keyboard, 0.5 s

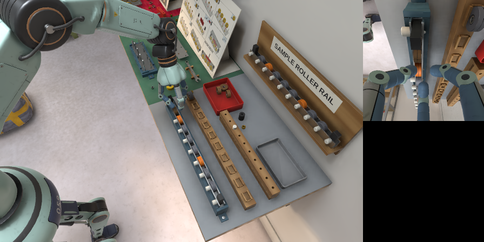R -47 674 554, 15 93 -35, 98 -19 -9, 25, tips 0 -20 147, 17 10 147, -18 10 147. Base. Camera 778, -4 81 58, 100 5 0

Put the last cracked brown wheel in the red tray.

> a8 f3 e1 l1
